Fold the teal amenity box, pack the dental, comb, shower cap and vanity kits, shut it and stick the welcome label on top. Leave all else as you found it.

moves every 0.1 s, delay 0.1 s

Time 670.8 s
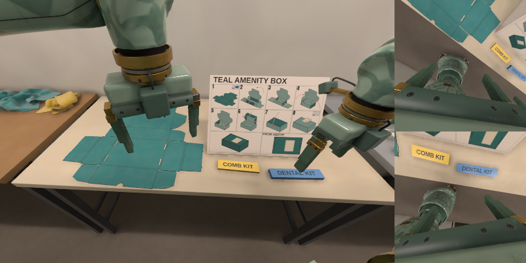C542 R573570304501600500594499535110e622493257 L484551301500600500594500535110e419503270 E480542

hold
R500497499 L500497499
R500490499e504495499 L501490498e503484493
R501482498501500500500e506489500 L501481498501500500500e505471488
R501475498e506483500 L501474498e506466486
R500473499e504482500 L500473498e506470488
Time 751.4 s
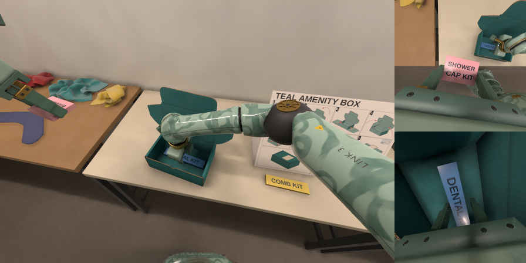C549 R488634337508597522535477591046e548553306 L418554316511595529593500462074e366526249 E500549

R506497516518500493500
R504498510506500498496
R499479496491500503500
R494456481482500507500
R495442477485499506500
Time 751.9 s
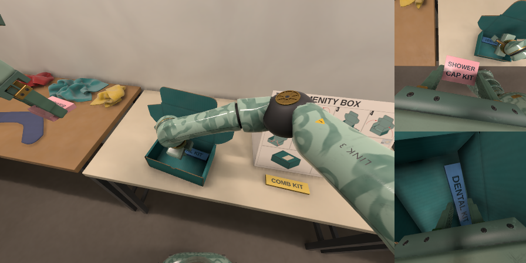C549 R490627340513594533534465587033e546548306 L418554316512595529593500462074e366526249 E500549

R504443480493499502505
R526463477496499500500
R547484471496498501504e550477501
R558496468495498501500e560485497
R560499468495498501505
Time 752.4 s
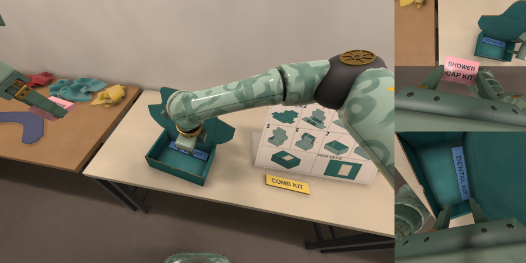C549 R502607327507597522533477591042e563532308 L418554316512595529593500462074e366526249 E500549

R560501470495498500500
R561502473495498500504
R564504478495498501500
R565505482495498501504
R566506486495498500500
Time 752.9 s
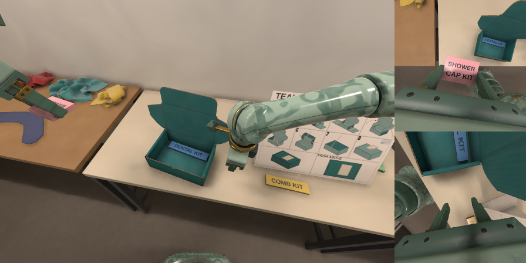C549 R535608314504599515530485594056e597530300 L418554316512595529593500462074e366526249 E500549

R566507488495498500504
R566507490495498501500
R566507490495498501504
R567507490495498500500
R567507490495498500504
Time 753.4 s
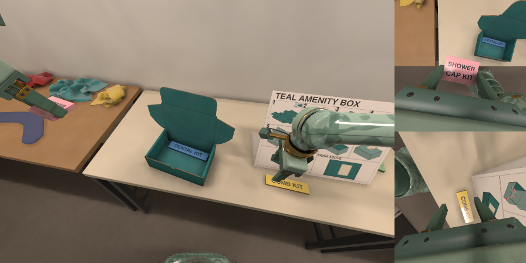C549 R569612308501600506527494596063e626535274 L418554316512595529593500462074e366526249 E500549

R566506490496498501500
R562506490496498501500
R539504493
R515502497
hold
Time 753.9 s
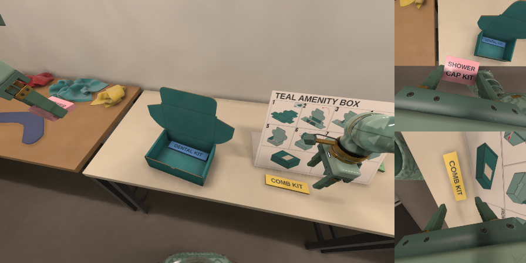C549 R597614304499600500524500597067e638538249 L418554316511595529593500462074e365526249 E500549

hold
hold
R495519500
R491538501500501500500
R492547501
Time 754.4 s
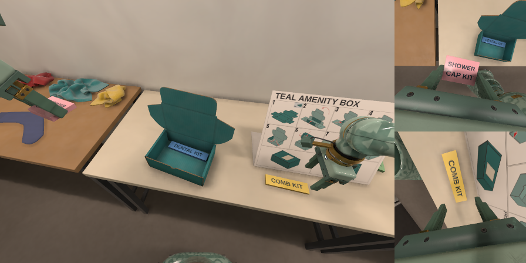C549 R596620305500600500524500597067e637539250 L418554316511595529593500462074e366526249 E500549

R495544501e493509520
R498532500
R500518500
R500508499
hold
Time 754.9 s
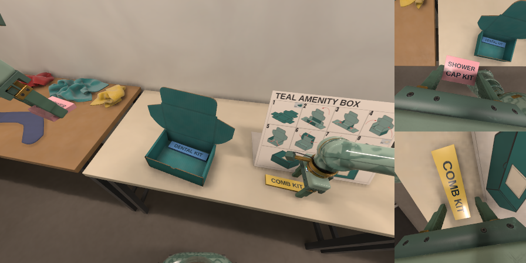C549 R594637305500600500525500597067e634543259 L418554316511595529593500462074e366526249 E500549

hold
R500500500500500500460
R500500500500500500460
R500500500500500500460
R500500499500500500490
R500499499500500500490
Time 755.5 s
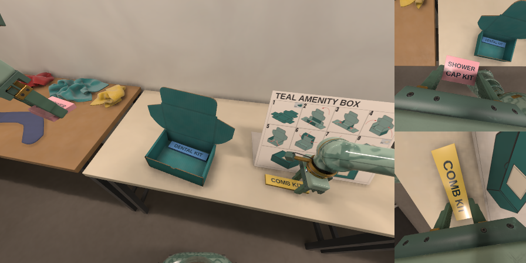C549 R594637305500600500525500597039e634543259 L418554316511595529593500462074e366526249 E500549

R500497500500500500490
R500493500
R500481500
R500469500
R500463499
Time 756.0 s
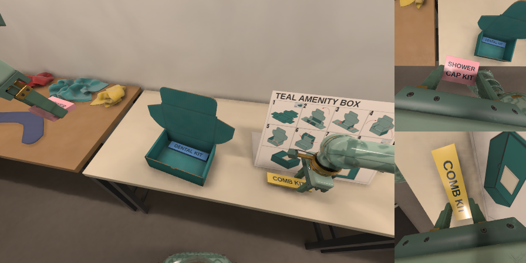C549 R594631305500600500525500597039e635542257 L418554316511595529593500462074e366526249 E500549

R500465499
R501478500
hold
R500499500
hold
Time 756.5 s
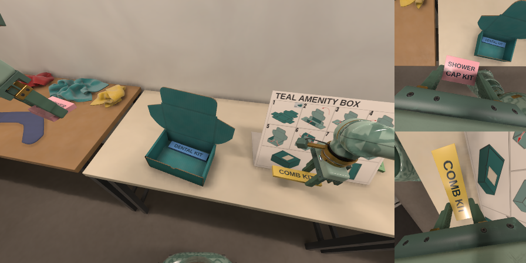C549 R594620305500600500525500597039e637539252 L418554316511595529593500462074e366526249 E500549

hold
hold
R477494498500501500500
R453487495
R442483494500501500500e485490539
R442484495500502500500
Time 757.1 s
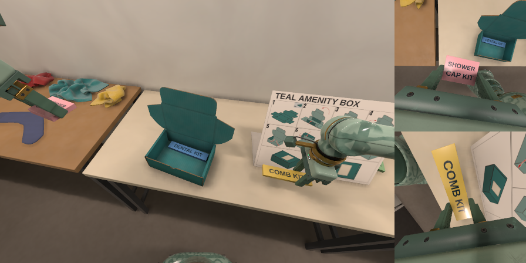C549 R581616304500600500526500597039e635538258 L418554316511595529593500462074e366526249 E500549

R443485497
R443486499499502501500
R442488504
R442491509500502501500
R443494515500502501500
